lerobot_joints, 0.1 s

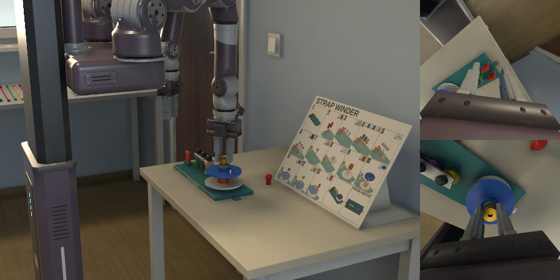R joints -28 76 1 103 97 1 69, 367 -21 90, -1 1 -100, 68 -73 -1, 27. L joints 17 48 25 121 -2 -14 -59, 300 259 169, 0 -1 -100, 70 71 -1, 41. Torso joints 853. Base. Camera -356 -1497 629, 40 87 -28, 91 -42 0
{"right_j1.pos": -28.3, "right_j2.pos": 75.9, "right_j3.pos": 1.0, "right_j4.pos": 103.4, "right_j5.pos": 96.6, "right_j6.pos": 0.6, "right_j7.pos": 68.6, "right_grip.pos": 29, "left_j1.pos": 16.7, "left_j2.pos": 47.9, "left_j3.pos": 24.9, "left_j4.pos": 121.0, "left_j5.pos": -2.5, "left_j6.pos": -13.7, "left_j7.pos": -58.9, "left_grip.pos": 43, "t1.pos": 853.1, "forward.pos": 0.0, "left.pos": 0.0, "turn_left.pos": 0.0}

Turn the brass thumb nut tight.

{"right_j1.pos": -28.5, "right_j2.pos": 74.3, "right_j3.pos": 4.1, "right_j4.pos": 101.7, "right_j5.pos": 96.9, "right_j6.pos": 0.2, "right_j7.pos": 68.5, "right_grip.pos": 0, "left_j1.pos": 16.7, "left_j2.pos": 47.9, "left_j3.pos": 24.9, "left_j4.pos": 121.0, "left_j5.pos": -2.5, "left_j6.pos": -13.7, "left_j7.pos": -58.9, "left_grip.pos": 43, "t1.pos": 853.1, "forward.pos": -0.1, "left.pos": 0.0, "turn_left.pos": 0.0}
